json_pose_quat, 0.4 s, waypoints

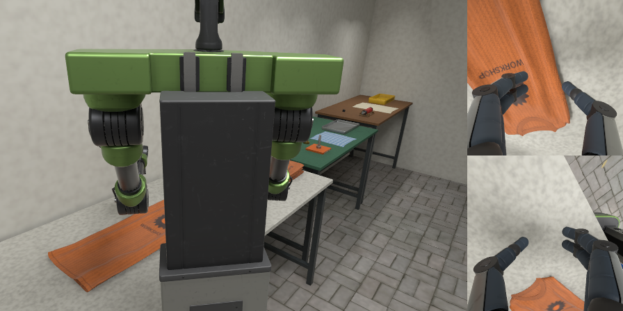R 680 -336 916, -9 -1 -100, -99 -12 9, 53, tips 0 -36 145, 12 35 147, -12 34 147. L 670 255 916, -8 0 -100, 95 31 -8, 54, tips 0 36 146, 12 -35 147, -12 -35 147. Base. Camera -771 85 1670, 92 -17 -36, -17 -98 3
{"right": {"position": [0.680, -0.336, 0.916], "rotation": [0.031, 0.748, -0.662, -0.032], "gripper": 0.053, "thumb": [0.000, -0.036, 0.145], "index": [0.012, 0.035, 0.147], "middle": [-0.012, 0.034, 0.147]}, "left": {"position": [0.670, 0.255, 0.916], "rotation": [0.033, -0.588, -0.808, 0.025], "gripper": 0.054, "thumb": [0.000, 0.036, 0.146], "index": [0.012, -0.035, 0.147], "middle": [-0.012, -0.035, 0.147]}, "base": [0.000, 0.000, 0.000]}

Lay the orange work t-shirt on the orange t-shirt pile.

{"right": {"position": [0.636, -0.227, 0.916], "rotation": [0.018, 0.882, -0.471, -0.020], "gripper": 0.055, "thumb": [0.000, -0.037, 0.145], "index": [0.012, 0.036, 0.147], "middle": [-0.012, 0.036, 0.147]}, "left": {"position": [0.655, 0.270, 0.905], "rotation": [0.017, -0.386, -0.922, 0.012], "gripper": 0.056, "thumb": [0.000, 0.037, 0.146], "index": [0.012, -0.036, 0.147], "middle": [-0.012, -0.036, 0.147]}}
